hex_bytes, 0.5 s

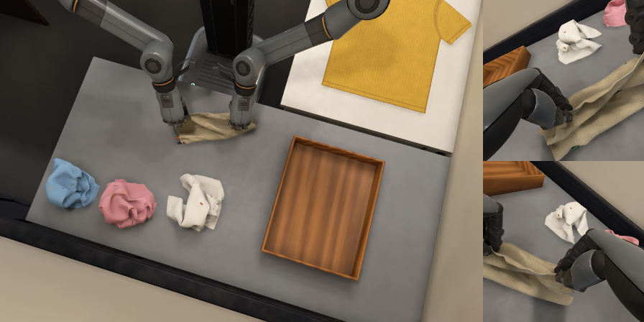R -175 1059 360, 17 98 7, 0 7 -100, 0, tips 16 40 123, 24 49 125, 6 48 125, -13 48 121. L -29 1109 361, -17 98 0, -2 0 100, 0, tips 17 -38 124, 24 -51 125, 6 -47 125, -13 -48 121. Base. Camera 1165, 0 98 20, 100 0 0

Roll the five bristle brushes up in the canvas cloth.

7ED88A7EF8097FE7DCFFF8008008008008008008008008008008008007F17816E67E27FF7D4FFF800800800800800800800800800800800800800800800
